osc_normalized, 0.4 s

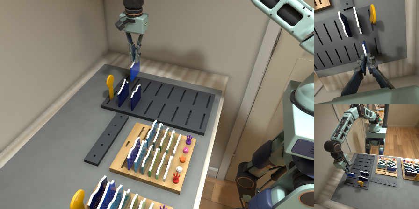R 681 -122 162, 0 -1 -100, 100 1 0, 5. Base. Camera 308 710 688, 23 -72 -65, -94 -34 4

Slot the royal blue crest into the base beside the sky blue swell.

[-0.094, 0.160, 0.262, 0.000, 0.000, 0.000, 1.00, 0.000, 0.000, 0.000]
